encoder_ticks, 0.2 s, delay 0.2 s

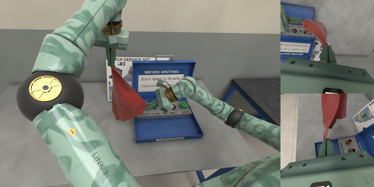R joints 65 9 -52 96 -145 87 -40, 517 102 192, 20 70 -69, 98 -20 9, 2. L joints 134 29 -100 63 156 -134 -114, 578 249 429, 13 6 -99, 29 95 10, 2. Torso joints 289. Base. Camera 129 284 688, 69 -24 -69, -29 -96 5
2788,2153,1457,3144,401,3041,1594,2,3570,2381,914,2768,3819,524,750,2,289,0,0,2048

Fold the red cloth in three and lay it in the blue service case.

2977,2259,1423,3208,441,3270,1582,0,3579,2422,912,2824,3804,636,883,0,288,0,0,2048
